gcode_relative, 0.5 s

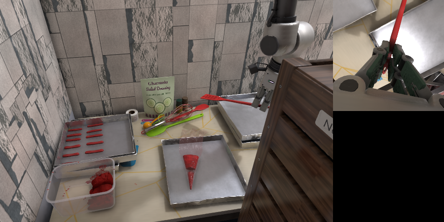R 716 40 181, 18 8 -98, 73 -68 7, 10. Camera 86 465 624, 82 -12 -56, -15 -99 -2

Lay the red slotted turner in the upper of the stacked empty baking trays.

G91 G1 X39.2 Y-104.3 Z-41.3 A2.4 B-2.2 C-10.1 S0.0
